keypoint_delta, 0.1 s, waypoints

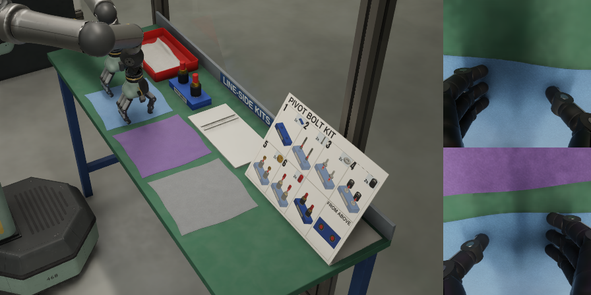R -297 1206 1633, -1 100 0, -88 -1 -47, 72, tips 0 -45 145, 23 44 146, 0 44 147, -23 44 147. L -383 1206 1799, -1 100 0, 87 1 49, 72, tips 0 46 145, 23 -44 147, 0 -44 146, -23 -44 147. Base. Camera 1224, 0 64 77, 100 0 0

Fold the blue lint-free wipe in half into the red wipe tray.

R500503499495501499503500503t500503500i500497500m500497500r500497500 L499504500496499498506500504t500496500i500503500m500504500r500504500 B500500500
